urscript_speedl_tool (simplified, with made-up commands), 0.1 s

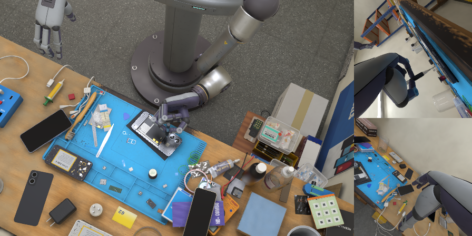R -258 879 591, 0 100 0, -28 0 -96, 106, tips 16 -12 136, 28 115 137, 5 116 138, -18 116 134. L 37 1058 369, -23 2 -97, 97 7 -23, 0, tips 18 -40 113, 24 -61 114, 6 -32 78, -11 -28 71. Camera 1154, 6 93 37, 100 -7 0

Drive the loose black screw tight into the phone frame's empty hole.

right: speedl(in_tool([0.000, 0.000, 0.000, 0.00, 0.00, 0.00]), a=5)
right: rq_move(0)
right: set_thumb([0.000, 0.000, 0.000])
right: set_index([0.000, 0.000, 0.000])
right: set_middle([0.000, 0.000, 0.000])
right: set_ring([0.000, 0.000, 0.000])
left: speedl(in_tool([-0.002, 0.025, 0.002, -1.24, -0.09, -0.04]), a=5)
left: rq_move(254)
left: set_thumb([0.000, 0.000, 0.000])
left: set_index([0.000, 0.000, 0.000])
left: set_middle([0.000, 0.000, 0.000])
left: set_ring([0.000, 0.000, 0.000])
